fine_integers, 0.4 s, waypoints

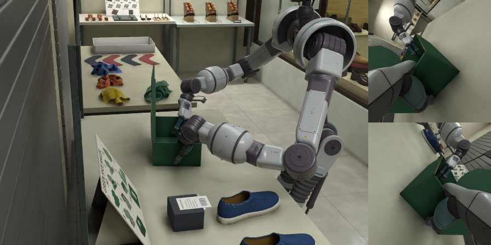R 596 -172 33, 43 3 -90, 2 100 4, 7, tips 19 44 153, 30 71 153, 5 71 154. L 605 140 32, 40 -5 -91, 5 100 -3, 13, tips 20 -42 152, 29 -74 153, 6 -77 154. Base. Camera 693 1938 945, -6 -92 -38, -100 5 3
59561,-17211,3319,376,27021,482,667,1863,4387,15295,2990,7080,15340,542,7107,15390,60523,14029,3218,632,27249,-613,1320,1972,-4184,15150,2933,-7399,15307,562,-7690,15386,0,0,0

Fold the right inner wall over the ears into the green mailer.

59860,-17255,2906,259,27073,429,1180,1944,4133,15177,2991,7538,15324,541,7569,15373,60906,13840,4207,512,26974,-602,5603,2162,-1827,15270,2935,-9783,15444,560,-9794,15388,6,-3,-1
